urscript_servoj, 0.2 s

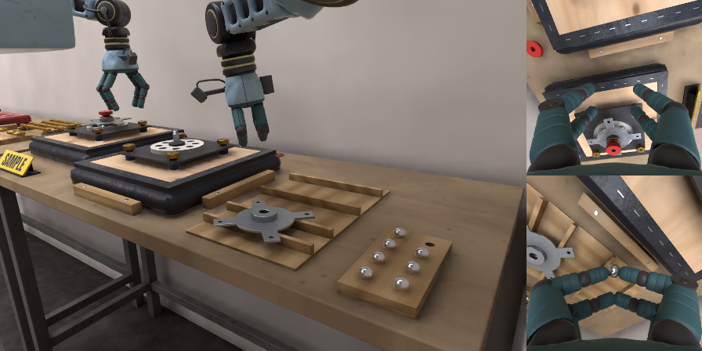R joints 55 67 -78 133 59 -88 23, 354 -241 96, 9 -11 -99, 73 68 -1, 9, tips 19 -13 108, 19 12 108, -19 6 108, -19 -6 108. L joints 100 61 -112 121 -93 76 -133, 403 224 150, 0 0 -100, -98 21 0, 49, tips 18 33 131, 19 -33 131, -19 -33 131, -19 33 131. Torso joints 740. Base. Camera -182 -669 255, 76 58 -30, 60 -80 -3
servoj([0.9615, 1.1749, -1.3585, 2.3159, 1.0279, -1.5310, 0.3972]) # right
rq_move(233) # right
set_thumb([0.019, -0.013, 0.108]) # right
set_index([0.019, 0.012, 0.108]) # right
set_middle([-0.019, 0.006, 0.108]) # right
set_ring([-0.019, -0.006, 0.108]) # right
servoj([1.7451, 1.0678, -1.9520, 2.1137, -1.6221, 1.3313, -2.3168]) # left
rq_move(143) # left
set_thumb([0.018, 0.033, 0.131]) # left
set_index([0.019, -0.033, 0.131]) # left
set_middle([-0.019, -0.033, 0.131]) # left
set_ring([-0.019, 0.033, 0.131]) # left
set_torso([0.740])
set_base([0.000, 0.000, 0.0000])

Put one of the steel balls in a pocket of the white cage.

servoj([0.9908, 0.8836, -1.3525, 2.2434, 1.0244, -1.6860, 0.5842]) # right
rq_move(255) # right
set_thumb([0.019, -0.010, 0.106]) # right
set_index([0.019, 0.006, 0.104]) # right
set_middle([-0.019, 0.002, 0.104]) # right
set_ring([-0.019, -0.002, 0.104]) # right
servoj([1.7450, 1.0695, -1.9520, 2.1144, -1.6216, 1.3307, -2.3179]) # left
set_middle([-0.019, -0.033, 0.132]) # left
set_ring([-0.019, 0.032, 0.132]) # left
